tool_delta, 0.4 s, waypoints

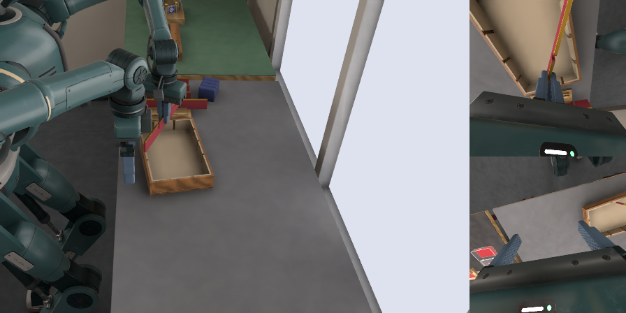R -150 668 793, 0 100 0, -14 0 99, 110. L -117 814 1153, 0 100 3, -96 -1 29, 4. Base. Camera 918, 6 63 78, 99 -10 0

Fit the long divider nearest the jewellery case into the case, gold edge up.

R500500500500500500500 L556483499498499443497 B500500500
